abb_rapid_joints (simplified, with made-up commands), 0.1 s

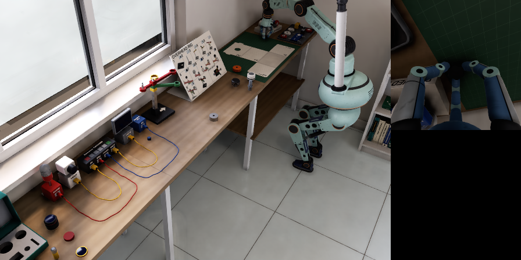R joints 23 50 50 5 69 -64, 595 -261 21, 0 0 -100, 78 63 0, 28, tips 0 -22 146, 19 11 146, -18 10 147. Torso joints 145. Base. Camera -485 2312 1309, 43 -64 -63, -83 -56 0
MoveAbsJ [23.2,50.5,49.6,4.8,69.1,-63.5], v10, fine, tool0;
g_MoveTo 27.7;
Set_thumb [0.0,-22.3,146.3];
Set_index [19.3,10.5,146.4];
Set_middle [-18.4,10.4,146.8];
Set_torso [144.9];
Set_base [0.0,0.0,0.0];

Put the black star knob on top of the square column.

g_MoveTo 10.6;
Set_thumb [0.0,2.7,132.3];
Set_index [-11.7,-6.5,124.4];
Set_middle [13.6,-7.6,123.8];
Set_base [0.1,0.2,0.0];
